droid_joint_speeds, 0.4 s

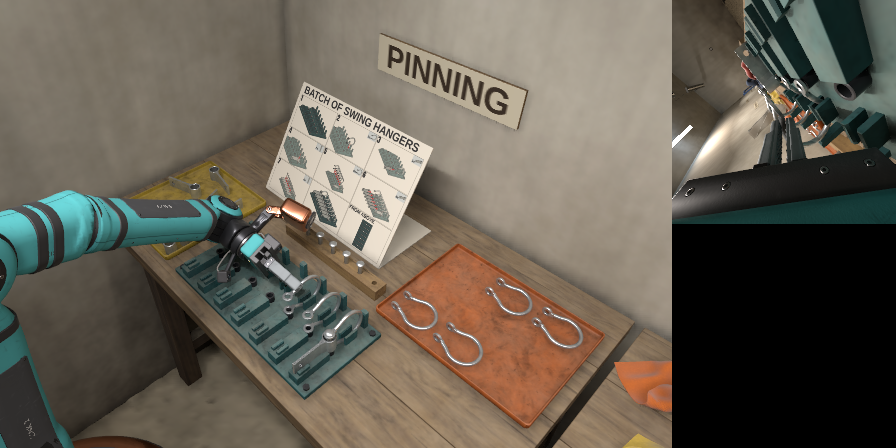R joints -28 2 124 -71 88 62, 604 50 83, 30 -91 -28, 32 37 -87, 8. Base. Camera 258 -609 900, 42 62 -66, 83 -56 0

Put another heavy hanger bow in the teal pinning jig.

[0.00, 0.00, 0.00, 0.00, 0.00, 0.00, 1.00, 0.000, 0.000, 0.000]
